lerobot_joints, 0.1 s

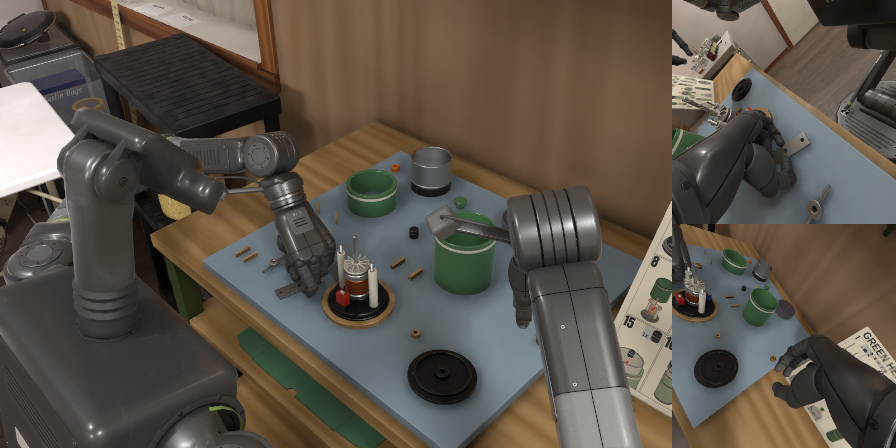R joints 112 68 -56 112 -81 93 -160, 449 -279 184, 0 1 -100, 88 47 0, 14, tips 15 32 124, 24 61 126, 6 61 125, -10 40 66, -21 39 59. L joints 99 49 -75 114 116 -73 -40, 403 96 15, 0 0 -100, 24 97 0, 8, tips 18 -30 107, 18 -63 108, 6 -44 64, -10 -42 57, -22 -42 51. Torso joints 150. Base. Camera -84 -587 745, 52 62 -59, 74 -67 -6
{"right_j1.pos": 112.3, "right_j2.pos": 67.8, "right_j3.pos": -56.2, "right_j4.pos": 111.9, "right_j5.pos": -81.3, "right_j6.pos": 92.6, "right_j7.pos": -160.2, "right_grip.pos": 15, "right_thumb_x.pos": 15.5, "right_thumb_y.pos": 31.8, "right_thumb_z.pos": 124.1, "right_index_x.pos": 23.9, "right_index_y.pos": 61.3, "right_index_z.pos": 125.9, "right_middle_x.pos": 6.3, "right_middle_y.pos": 61.3, "right_middle_z.pos": 125.2, "right_ring_x.pos": -10.0, "right_ring_y.pos": 40.3, "right_ring_z.pos": 66.2, "right_little_x.pos": -21.4, "right_little_y.pos": 39.1, "right_little_z.pos": 59.5, "left_j1.pos": 99.1, "left_j2.pos": 48.7, "left_j3.pos": -75.4, "left_j4.pos": 114.4, "left_j5.pos": 116.1, "left_j6.pos": -72.5, "left_j7.pos": -39.5, "left_grip.pos": 9, "left_thumb_x.pos": 17.6, "left_thumb_y.pos": -30.0, "left_thumb_z.pos": 106.6, "left_index_x.pos": 17.7, "left_index_y.pos": -62.6, "left_index_z.pos": 108.1, "left_middle_x.pos": 6.3, "left_middle_y.pos": -44.3, "left_middle_z.pos": 63.8, "left_ring_x.pos": -9.8, "left_ring_y.pos": -42.0, "left_ring_z.pos": 56.9, "left_little_x.pos": -21.8, "left_little_y.pos": -42.0, "left_little_z.pos": 51.4, "t1.pos": 149.5, "forward.pos": 0.0, "left.pos": 0.0, "turn_left.pos": 0.0}

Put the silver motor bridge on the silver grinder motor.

{"right_j1.pos": 112.3, "right_j2.pos": 67.8, "right_j3.pos": -56.2, "right_j4.pos": 112.0, "right_j5.pos": -81.2, "right_j6.pos": 92.7, "right_j7.pos": -160.1, "right_grip.pos": 15, "right_thumb_x.pos": 15.3, "right_thumb_y.pos": 31.3, "right_thumb_z.pos": 124.1, "right_index_x.pos": 23.9, "right_index_y.pos": 61.3, "right_index_z.pos": 125.9, "right_middle_x.pos": 6.3, "right_middle_y.pos": 61.2, "right_middle_z.pos": 125.2, "right_ring_x.pos": -10.2, "right_ring_y.pos": 40.0, "right_ring_z.pos": 66.5, "right_little_x.pos": -21.1, "right_little_y.pos": 39.0, "right_little_z.pos": 59.8, "left_j1.pos": 99.7, "left_j2.pos": 48.6, "left_j3.pos": -74.9, "left_j4.pos": 114.2, "left_j5.pos": 116.7, "left_j6.pos": -73.1, "left_j7.pos": -39.1, "left_grip.pos": 0, "left_thumb_x.pos": 17.8, "left_thumb_y.pos": -37.0, "left_thumb_z.pos": 103.2, "left_index_x.pos": 19.0, "left_index_y.pos": -54.3, "left_index_z.pos": 104.0, "left_middle_x.pos": 6.3, "left_middle_y.pos": -44.4, "left_middle_z.pos": 63.4, "left_ring_x.pos": -10.8, "left_ring_y.pos": -43.0, "left_ring_z.pos": 55.9, "left_little_x.pos": -21.6, "left_little_y.pos": -42.1, "left_little_z.pos": 50.9, "t1.pos": 149.6, "forward.pos": 0.2, "left.pos": -0.1, "turn_left.pos": 0.0}
